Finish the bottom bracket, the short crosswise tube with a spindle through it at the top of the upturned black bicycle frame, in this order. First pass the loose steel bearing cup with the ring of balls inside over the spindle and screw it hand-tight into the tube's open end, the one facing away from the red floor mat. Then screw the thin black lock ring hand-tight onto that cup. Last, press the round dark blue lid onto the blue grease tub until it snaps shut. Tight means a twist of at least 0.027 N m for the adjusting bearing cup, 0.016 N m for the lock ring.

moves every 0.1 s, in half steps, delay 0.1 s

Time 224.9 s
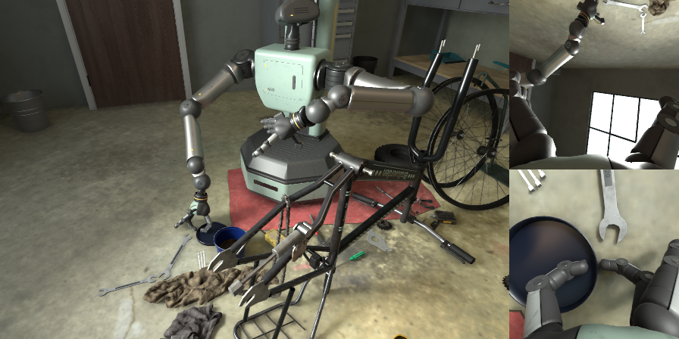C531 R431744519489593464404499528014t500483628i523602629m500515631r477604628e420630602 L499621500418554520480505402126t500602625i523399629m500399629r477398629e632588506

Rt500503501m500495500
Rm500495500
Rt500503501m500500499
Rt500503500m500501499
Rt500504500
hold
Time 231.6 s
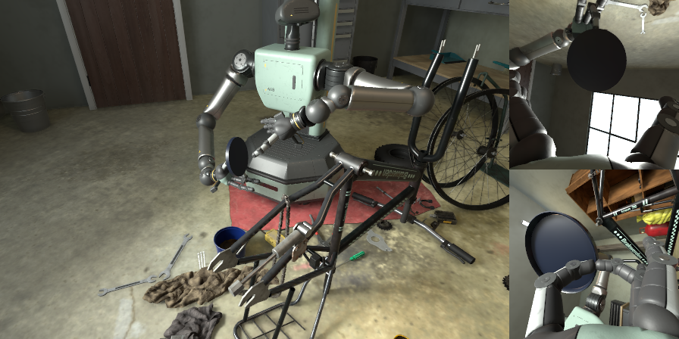C531 R485653505568451445554584493000t500494627i523578645m500509630r477578645e433655623 L499621500418554520479505402126t500602625i523399629m500399629r477398629e632588506

Rt500502500m500494496
Rt500503499m500492495
Rm500491495
Rt500505498m500490495
Rt500506497m500489494
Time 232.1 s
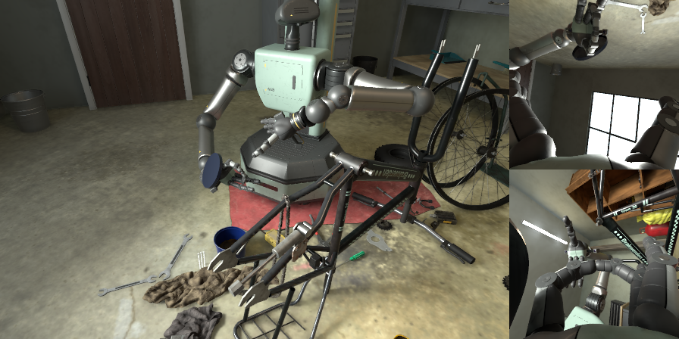C531 R485654505568451445554584493000t500495627i523578645m500507629r477578645e433655623 L499621500418554520480505402126t500602625i523399629m500399629r477398629e632588506

Rm500488493
Rt500504498i500496501m500492495r500495502
Rt500500501i500495502m500498499r500493503
Rt500499500i500502499m500500499r500502499
Rt500499500i500509496r500509496
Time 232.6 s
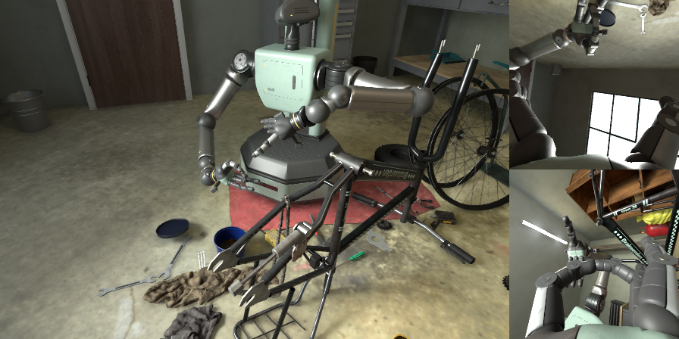C531 R485653505568451445554584493000t500494628i523574646m500508630r477573647e433655623 L499621500418554520480505402126t500602625i523399629m500399629r477398629e632588506

Ri500512494r500513494
Ri500510495r500511495
Ri500507496r500508496
Ri500505497r500505497
Rm500498499
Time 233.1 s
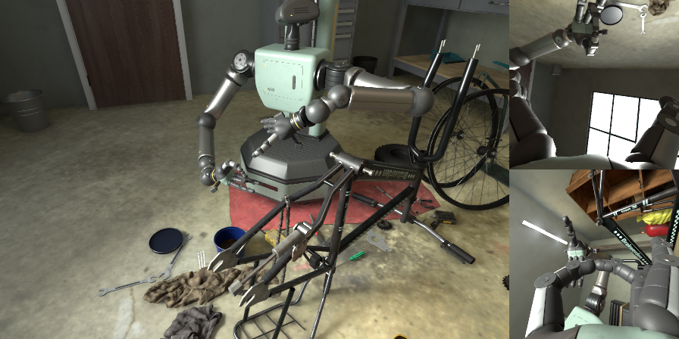C531 R485654505568451445554584493000t500493628i523588640m500509630r477588640e433655623 L499621500418554520480505402126t500602625i523399629m500399629r477398629e632588506

hold
Rt500495504i500502498m500504504r500502498
Rt500473516i500505496m500526515r500505496
Rt500435514i500509493m500560515r500509493
Rt500416498i500511492m500584496r500511492
